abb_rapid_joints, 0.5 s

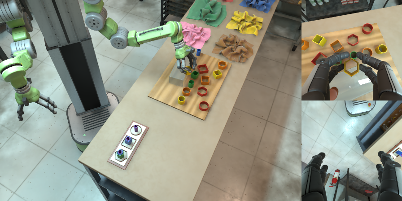R joints 2 -29 96 58 106 164 23, 469 -210 274, 11 0 -99, 15 99 1, 126, tips 18 -74 147, 18 74 147, -18 74 147, -18 -74 147. L joints 63 -5 34 84 51 -102 87, 384 606 132, 49 24 -84, 43 -90 0, 15, tips 18 18 144, 18 -13 143, -18 -26 146, -18 25 146. Torso joints 815. Base. Camera 1242 59 1237, -54 19 -82, 36 93 -2
T_ROB_R: MoveAbsJ [1.9,-28.9,95.7,57.7,105.9,163.8,22.5], vmax, fine, tool0;
T_ROB_R: g_MoveTo 126.1;
T_ROB_R: Set_thumb [18.4,-73.8,146.7];
T_ROB_R: Set_index [18.4,73.7,146.7];
T_ROB_R: Set_middle [-18.4,73.7,146.7];
T_ROB_R: Set_ring [-18.4,-73.7,146.7];
T_ROB_L: MoveAbsJ [62.8,-5.4,33.6,83.9,51.2,-102.4,87.4], vmax, fine, tool0;
T_ROB_L: g_MoveTo 15.0;
T_ROB_L: Set_thumb [18.4,17.5,144.1];
T_ROB_L: Set_index [18.4,-13.4,143.2];
T_ROB_L: Set_middle [-18.4,-25.7,146.3];
T_ROB_L: Set_ring [-18.4,25.4,146.2];
Set_torso [814.9];
Set_base [0.0,0.0,0.0];

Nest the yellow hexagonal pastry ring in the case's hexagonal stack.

T_ROB_R: MoveAbsJ [2.0,-28.9,95.7,57.8,105.9,163.8,22.5], vmax, fine, tool0;
T_ROB_L: MoveAbsJ [46.9,-14.0,36.7,90.5,48.0,-101.4,92.8], vmax, fine, tool0;
T_ROB_L: g_MoveTo 14.5;
T_ROB_L: Set_thumb [18.4,17.8,144.6];
T_ROB_L: Set_index [18.4,-13.9,143.8];
T_ROB_L: Set_middle [-18.4,-12.4,142.7];
T_ROB_L: Set_ring [-18.4,12.3,142.7];
Set_base [-0.2,0.0,0.0];
